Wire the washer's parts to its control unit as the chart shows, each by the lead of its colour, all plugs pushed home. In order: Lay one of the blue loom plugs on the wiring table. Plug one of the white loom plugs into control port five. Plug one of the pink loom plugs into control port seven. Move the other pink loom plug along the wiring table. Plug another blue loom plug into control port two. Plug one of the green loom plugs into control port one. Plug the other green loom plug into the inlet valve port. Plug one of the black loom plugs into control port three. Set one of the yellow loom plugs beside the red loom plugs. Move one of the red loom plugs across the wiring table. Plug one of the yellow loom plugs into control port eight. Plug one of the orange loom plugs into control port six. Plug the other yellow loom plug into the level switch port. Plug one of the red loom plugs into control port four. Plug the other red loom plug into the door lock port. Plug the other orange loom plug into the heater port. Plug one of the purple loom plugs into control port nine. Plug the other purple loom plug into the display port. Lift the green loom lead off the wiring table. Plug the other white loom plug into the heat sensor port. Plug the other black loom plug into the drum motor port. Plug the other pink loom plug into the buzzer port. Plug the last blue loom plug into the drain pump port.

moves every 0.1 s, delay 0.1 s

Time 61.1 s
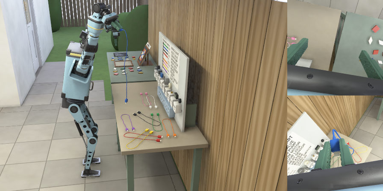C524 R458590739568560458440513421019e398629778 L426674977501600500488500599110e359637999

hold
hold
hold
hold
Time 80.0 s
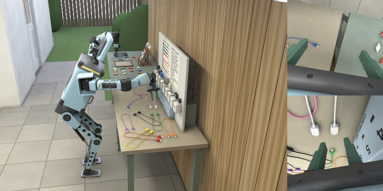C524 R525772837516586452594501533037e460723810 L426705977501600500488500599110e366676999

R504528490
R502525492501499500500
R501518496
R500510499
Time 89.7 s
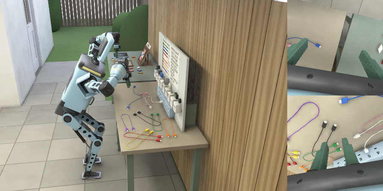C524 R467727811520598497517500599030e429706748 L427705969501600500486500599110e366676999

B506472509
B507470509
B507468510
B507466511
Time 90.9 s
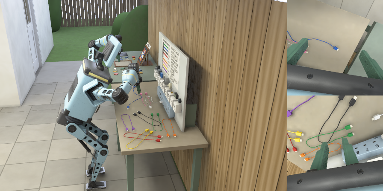C524 R491727779520598499507500600030e459706713 L436705933501600500476500597110e371676965

B508464511
B507465511
B507467510
B507469510
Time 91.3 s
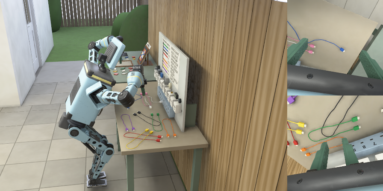C524 R500727769520598499503500600030e470706702 L439705921501600500473500596110e374676951

B506471509
B505474509
B505477508
B505479507
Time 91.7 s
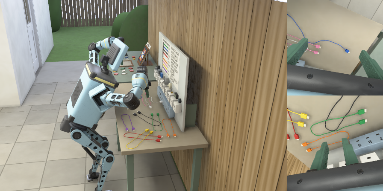C524 R507727761521598500501500600030e479706694 L442705911501600500470500596110e376676940

B504482505
B503486504
B502490503
B501493502
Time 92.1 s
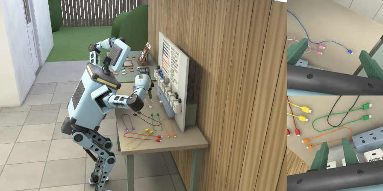C524 R512727757520598500499500600030e484706689 L445705906501600500469500595110e377676934

hold
hold
hold
hold
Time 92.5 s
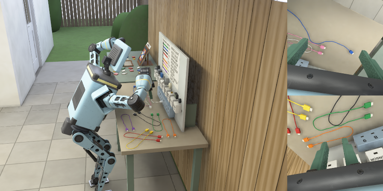C524 R512727756521598500499500600030e484706689 L445705905501600500469500595110e377676933

hold
hold
hold
L499500502500499500500
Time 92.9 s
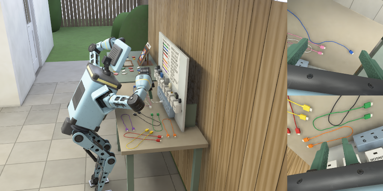C524 R512727756521598500499500600030e484706689 L445705905501600500469500595110e377676933

L499501505500498499500
L498501507499496499500
L497501509498494499500e492505502
L496502512498493498500e489506502
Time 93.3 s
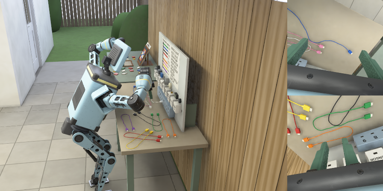C524 R512727756521598500499500600030e484706689 L444705907502600499465502594110e375678934

L495503514499492497500e488508503
L495504516498491497500e487510504
L495505518497490497500e487512504
L494506519496489497500e486515505
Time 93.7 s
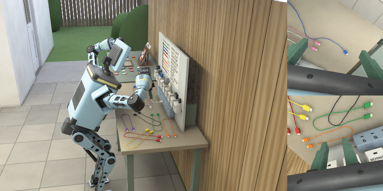C524 R512727756521598500499500600030e484706689 L442706914507600496453506588110e370683936

L493508520496488497500e486518506
L493510521496488497500e487520507
L494513521495488498500e488521507
L495515520494487498500e489523507
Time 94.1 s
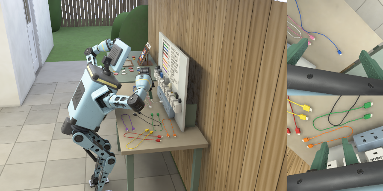C524 R512727756521598500499500600030e484706689 L439710923512599491439514578110e364691939

L497517519494487498500e490526507
L499520518493488498500e493528508
L501522516493488498500e496529508
L503523513493489499500e499529508
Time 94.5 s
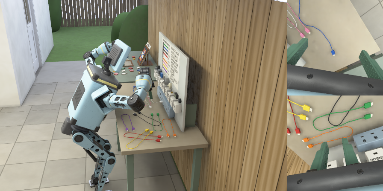C524 R512727756521598500499500600030e484706689 L438718931518597483426524563110e361704943

L506525510492490500500e503530508
L510526507492491500500
L514526504493492500500e511529508
L518526500494494501500e516527508
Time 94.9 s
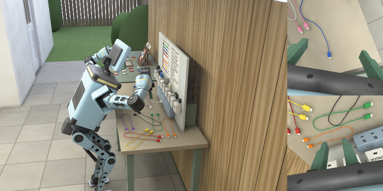C524 R512727756521598500499500600030e484706689 L442729935521594475418532548110e364717946

L521525496495495502500e519526507
Re498498499 L524524492495496503500e524523507
L526521489496497503500e527519506
L530519485497498503500e533519505
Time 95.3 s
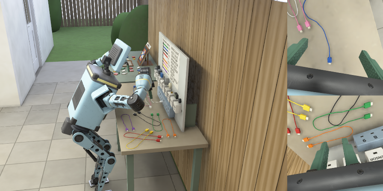C524 R512727756520598500499500600030e484706689 L451740933520593469414532539110e374727949

Re501502501 L531517483499499503500e533512503
L530515481501499503500e533507502
L530511479503499503500e535503501
L529508478504500503500e534498500
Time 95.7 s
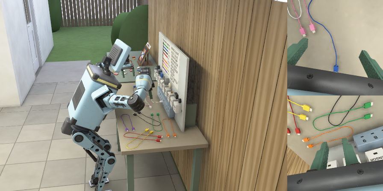C524 R512727756521598500499500600030e484706689 L464746925516593468412528537110e389731950

L528507479505501503500e536495498
L526504480507501503500e533491497
L524502480509500502500e533487495
L522501481510500502500e531485494
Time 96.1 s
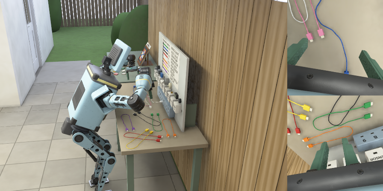C524 R512727756521598500499500600030e484706689 L476749916511597477411520540110e405727948

L521499483510500502500e529482493
L519498486511499501500e527481492
L517497488511499500500e522480492
L515496490511499500500e521479491
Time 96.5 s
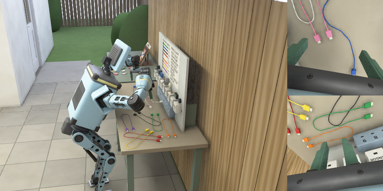C524 R513727756520598500499500600030e484706689 L485749908509599493410511542110e416719945

Re499499499 L514495492512498499500e518478490
L512495494511498499500e516479490
L510494496511498499500e514480490
L509494498510498499500e512480490
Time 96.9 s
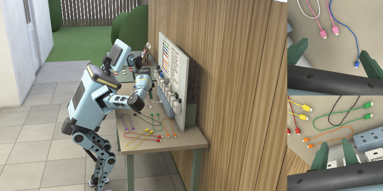C524 R512727756520598500499500600030e484706689 L491746905510599510409505541110e423710940

L508494499509498499500e509481491
L507494500509499498500e507484492
L505494500508499498500e505486493
L504495500506499499500e504488494
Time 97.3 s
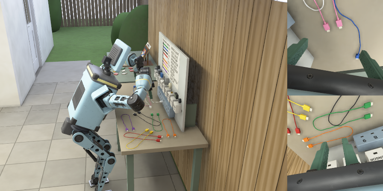C524 R512727756520598500499500600030e484706689 L494744905512596524408501539110e427703937

L504495501505498499500e503490495
L503497501504499499500e502492496
L501498501
L500499500501500500500
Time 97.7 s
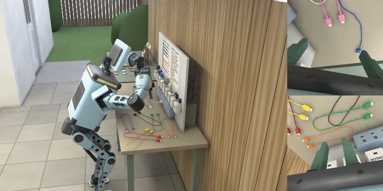C524 R512727756521598500499500600030e484706689 L495742905513594531407500537110e428699935

hold
L501500500
hold
L500500500
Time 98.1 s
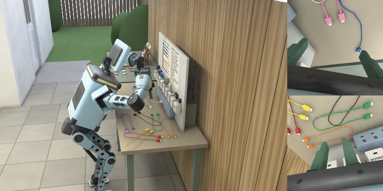C524 R512727756521598500499500600030e484706689 L496742905512594532407500537110e428699935

L501503499501498499460
L504510498502494499460
L508518496503490500460
L511526495505486500460
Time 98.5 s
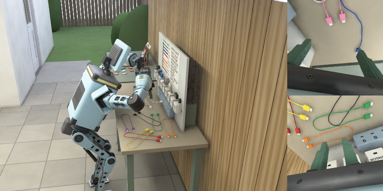C524 R512727756521598500499500600030e484706689 L497745904511593534405500532083e431700933

L514532494506483499460
L516535493507481498469
L515535492507480499500
L513530493506483499500e527510478
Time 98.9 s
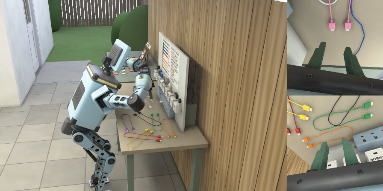C524 R512727756521598500499500600030e484706689 L503759901502590544400499505030e444706925

L511524494505486499500e521502479
L509516495504490499500e517499481
L506509497502494499500e509499489
L503504499
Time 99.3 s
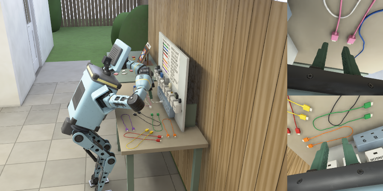C524 R512727756521598500499500600030e484706689 L508768899493587550401500486030e451706917

hold
L500500500500500500500
hold
L499500503
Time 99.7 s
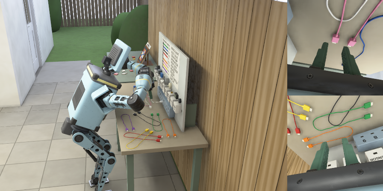C524 R512727756521598500499500600030e484706689 L508769899493587550401501485030e451706917

L497501510
L496507516
L496517518
L497525516
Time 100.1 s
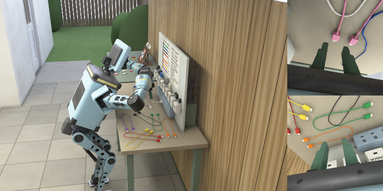C524 R512727756521598500499500600030e484706689 L507773904493587550401501485030e449708921

L498526512
L498523508
L499517505
L499511502
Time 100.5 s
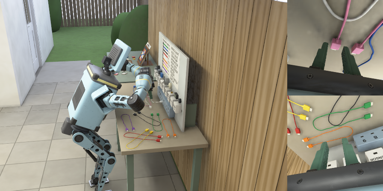C524 R512727756521598500499500600030e484706689 L506782908493587550401501485030e448713922

L500505501
hold
hold
L500499500500500500470
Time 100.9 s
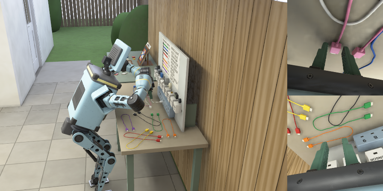C524 R512727756521598500499500600030e484706689 L506784909493587550401501485030e448714923

hold
L500500500
hold
hold
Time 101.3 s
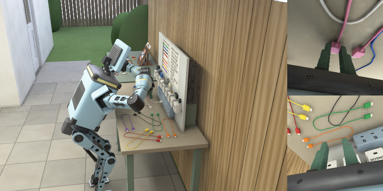C524 R512727756521598500499500600030e484706689 L506784909493587550401501485019e448714923

hold
L499490498500501500500
L499479496500503500500
L502469489500509500500
L506466480500515501500
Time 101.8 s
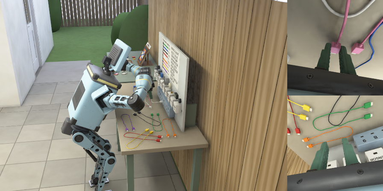C524 R512727756521598500499500600030e484706689 L506778907495586550401501489019e447710923

L510472467500520501500e506480487
L513484456500522500500
L515493450501522500500
L515497448500522500500
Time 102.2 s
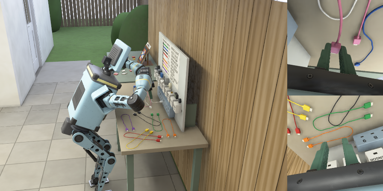C524 R512727756521598500499500600030e484706689 L510767892510586550402500519019e452704916

L515500449500522500500
L514501449500521500500
L514500448500521499500
L514500448500521499500
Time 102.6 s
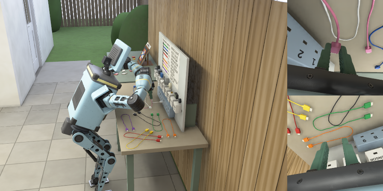C524 R512727756521598500499500600030e484706689 L516767869525586545413500549019e459704904

L515500448500522500500e513498472
L514500448500522500500
L514500448500521500500
L514500448500521500500
